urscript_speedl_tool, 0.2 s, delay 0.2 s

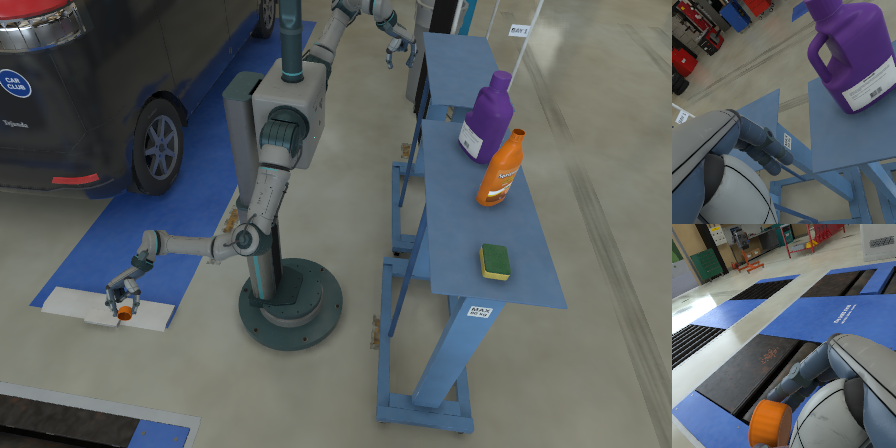R -585 1067 626, 17 56 -81, -98 4 -18, 33, tips 16 14 122, 24 62 123, 7 62 123, -8 28 64, -17 31 56. L 237 586 1281, 0 100 1, -95 1 -32, 51, tips 15 -15 122, 24 -81 123, 6 -81 123, -8 -31 78, -18 -32 70. Camera 1845, 3 73 69, 100 -4 0

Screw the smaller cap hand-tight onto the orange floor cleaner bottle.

speedl(in_tool([0.112, -0.196, 0.057, -0.08, 0.60, 0.21]), a=5) # right
rq_move(206) # right
set_thumb([0.000, 0.000, 0.000]) # right
set_index([0.000, 0.000, 0.000]) # right
set_middle([0.000, 0.000, 0.000]) # right
set_ring([0.000, 0.000, 0.000]) # right
set_little([0.000, 0.000, 0.000]) # right
speedl(in_tool([0.000, 0.000, 0.000, 0.00, 0.00, 0.00]), a=5) # left
rq_move(114) # left
set_thumb([0.000, 0.000, 0.000]) # left
set_index([0.000, 0.000, 0.000]) # left
set_middle([0.000, 0.000, 0.000]) # left
set_ring([0.000, 0.000, 0.000]) # left
set_little([0.000, 0.000, 0.000]) # left
